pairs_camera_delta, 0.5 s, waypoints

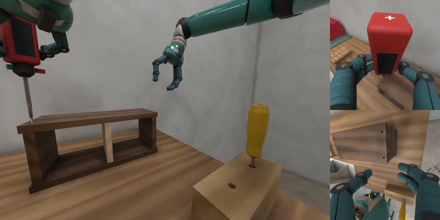R -5 -104 418, -35 93 -9, 76 34 55, 54, tips 0 -36 145, 12 35 147, -12 35 147. L -289 -121 222, -80 41 44, 43 -13 89, 35, tips 0 26 145, 12 -26 146, -12 -26 146. Base. Camera 214, 0 -99 -14

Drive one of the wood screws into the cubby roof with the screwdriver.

R: position x=-1 y=+0 z=+1 grip=+1 thumb thumb_x=+0 thumb_y=+0 thumb_z=+0 index index_x=+0 index_y=+1 index_z=+0 middle middle_x=+0 middle_y=+0 middle_z=+0 | L: position x=+0 y=+9 z=+1 rotation rx=-0.4 ry=+0.2 rz=-0.3 grip=-15 thumb thumb_x=+0 thumb_y=-35 thumb_z=-16 index index_x=+0 index_y=+30 index_z=-12 middle middle_x=+0 middle_y=+29 middle_z=-11 | base forward=+0 left=+0 turn_left=+0.0
